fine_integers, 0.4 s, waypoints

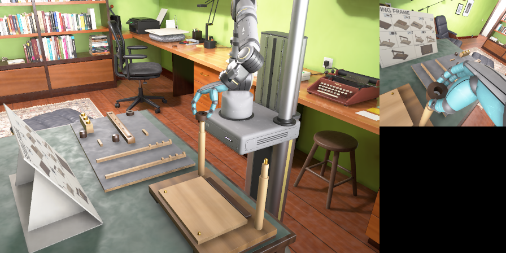R 357 207 252, 40 21 -89, 47 -88 0, 32, tips 12 17 104, 20 61 105, 5 62 105. Base. Camera 829 972 620, -44 -79 -42, -87 49 0
35694,20731,25207,-28650,-7148,-6798,3234,1232,1659,10431,1962,6145,10535,532,6161,10512,0,0,0

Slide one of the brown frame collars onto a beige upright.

35711,20757,22061,-28640,-7147,-6805,1732,1267,2805,10207,1898,5538,10427,517,5565,10331,-4,-16,1
